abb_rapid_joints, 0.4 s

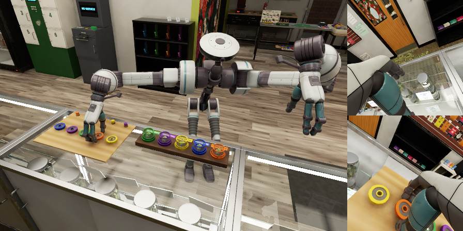R joints -9 85 64 106 73 -77 30, 636 -662 29, 1 -1 -100, 94 -33 2, 56, tips 21 18 153, 34 94 154, 9 96 154. L joints 146 39 -73 87 76 -95 45, 831 173 264, 0 0 -100, -100 0 0, 119, tips 21 14 152, 30 -130 154, 6 -130 154. Torso joints 282. Base. Camera 1462 -301 678, -84 2 -54, 1 100 2
T_ROB_R: MoveAbsJ [-8.5,84.9,63.9,105.6,72.5,-76.6,30.1], vmax, fine, tool0;
T_ROB_R: g_MoveTo 56.3;
T_ROB_R: Set_thumb [21.5,18.3,153.1];
T_ROB_R: Set_index [33.6,94.4,154.4];
T_ROB_R: Set_middle [8.7,95.6,154.3];
T_ROB_L: MoveAbsJ [145.8,38.6,-73.2,86.7,76.3,-94.9,45.5], vmax, fine, tool0;
T_ROB_L: g_MoveTo 119.0;
T_ROB_L: Set_thumb [21.5,13.6,151.9];
T_ROB_L: Set_index [29.9,-129.6,153.6];
T_ROB_L: Set_middle [5.8,-130.1,154.5];
Set_torso [282.0];
Set_base [0.0,0.0,0.0];

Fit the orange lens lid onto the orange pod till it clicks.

T_ROB_R: MoveAbsJ [-8.5,84.8,63.8,105.6,72.4,-76.4,30.1], vmax, fine, tool0;
T_ROB_R: g_MoveTo 34.2;
T_ROB_R: Set_thumb [21.4,23.3,153.2];
T_ROB_R: Set_index [33.6,86.8,154.4];
T_ROB_R: Set_middle [8.7,86.8,154.3];
T_ROB_L: MoveAbsJ [145.8,38.6,-73.2,86.6,76.2,-94.9,45.5], vmax, fine, tool0;
Set_base [0.0,0.1,0.0];
